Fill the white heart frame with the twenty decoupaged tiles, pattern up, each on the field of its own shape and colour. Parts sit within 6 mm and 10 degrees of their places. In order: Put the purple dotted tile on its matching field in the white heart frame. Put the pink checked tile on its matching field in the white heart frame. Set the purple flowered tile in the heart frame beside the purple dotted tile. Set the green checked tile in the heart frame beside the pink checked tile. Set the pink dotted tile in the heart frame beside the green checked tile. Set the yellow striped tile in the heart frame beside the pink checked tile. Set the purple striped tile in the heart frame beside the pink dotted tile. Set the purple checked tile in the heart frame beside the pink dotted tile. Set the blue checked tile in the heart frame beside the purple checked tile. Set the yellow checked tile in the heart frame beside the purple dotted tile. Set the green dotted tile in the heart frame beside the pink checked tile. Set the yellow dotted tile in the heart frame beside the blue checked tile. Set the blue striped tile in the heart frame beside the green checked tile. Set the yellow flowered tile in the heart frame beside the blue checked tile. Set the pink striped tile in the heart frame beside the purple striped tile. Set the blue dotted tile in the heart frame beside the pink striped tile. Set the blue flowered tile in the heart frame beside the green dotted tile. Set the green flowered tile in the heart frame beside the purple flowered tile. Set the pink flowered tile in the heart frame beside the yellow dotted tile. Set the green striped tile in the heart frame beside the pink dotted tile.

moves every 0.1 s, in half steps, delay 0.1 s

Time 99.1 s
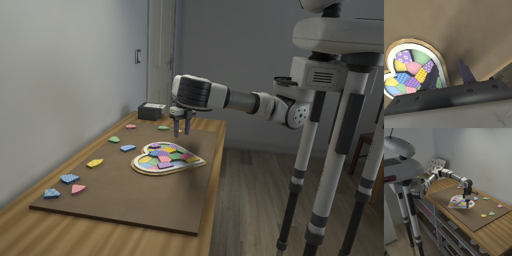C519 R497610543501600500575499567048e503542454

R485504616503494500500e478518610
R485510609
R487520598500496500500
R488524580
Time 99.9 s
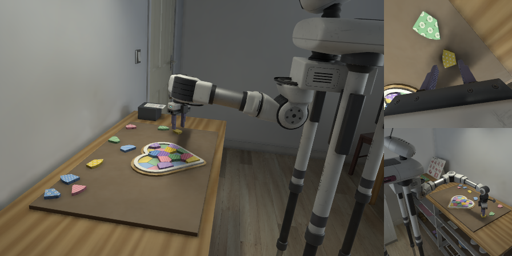C519 R492617580501600501570499571048e498549491

R498506501
hold
hold
hold
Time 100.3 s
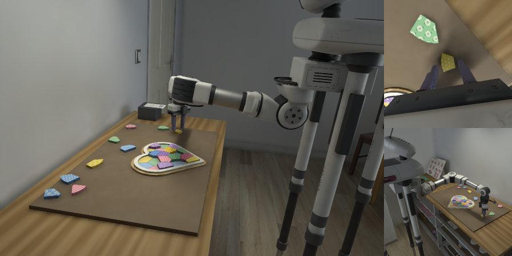C519 R492618582501600501570498571048e498549492

hold
R500506500
R500512500
R500514500
R500514500500500500480
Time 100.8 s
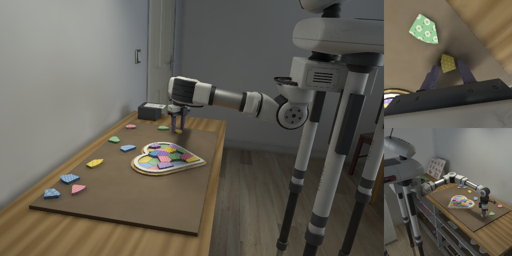C519 R492620581501600501570498571048e498550492

hold
R500504500
hold
hold
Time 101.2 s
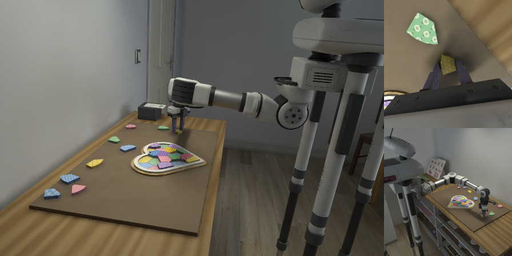C519 R492621581501600501570498571034e498551492

hold
R500488500
R499472498500502500494
R493462483500504500500
R485462462500506500500
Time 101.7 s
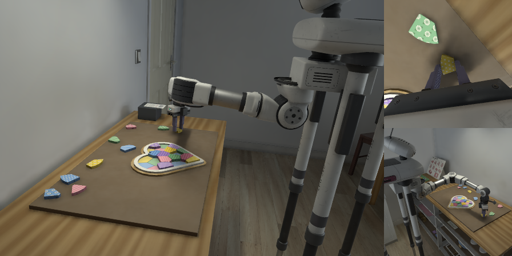C519 R492618581501600501571498571033e498550492

R476466436500510500500
R471474418499514498500
R463486401499518498500
R459494391500520500500
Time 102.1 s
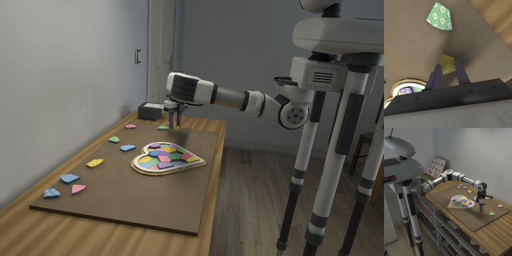C519 R487611569501600501575498566033e498546480

R458498387498520501500
R458500387497520500500
R457502385497518500500
R458506387499518498500e528514411
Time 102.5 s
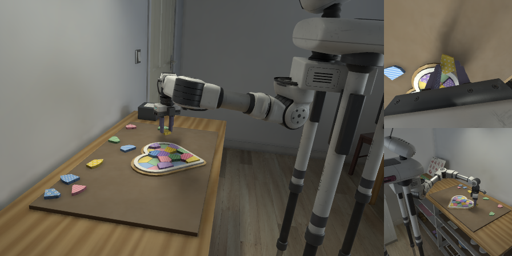C519 R478611546501600501584499554033e501545459

R463510396500518500500
R469514412500516500500
R477516433498512501500
R483516453497508500500
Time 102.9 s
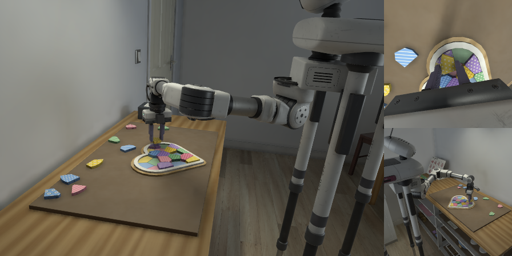C519 R470613524501600501591499542033e507547442

R490514473
R495510486500502500500
R498504497
R500502500
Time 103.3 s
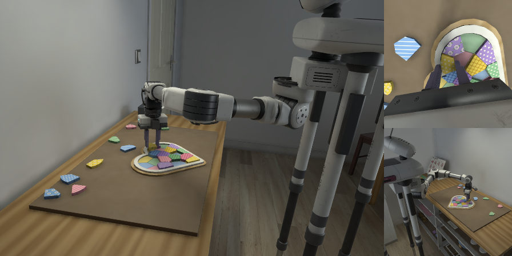C519 R468615517501600500592499539033e509549438

hold
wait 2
R500500500
R499502498503500500500
R499504498
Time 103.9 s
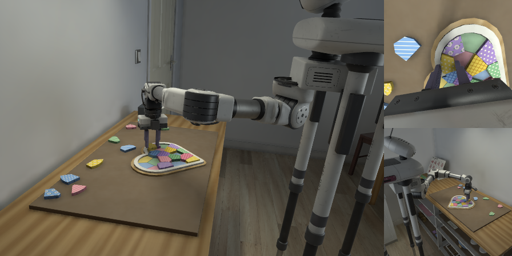C519 R468616517501600500592499539033e509549438

R500508500
R500510500
R500510500
R500508500
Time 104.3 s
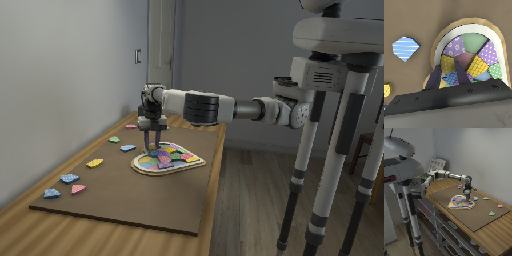C519 R468617517501600502592499539033e509550437

R498508501
R497506500
R499504498
hold
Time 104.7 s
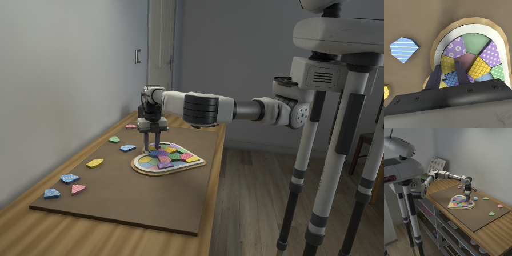C519 R467619517500600502592499539033e509551437

hold
hold
R500500500500500500510
R500500500500500500507
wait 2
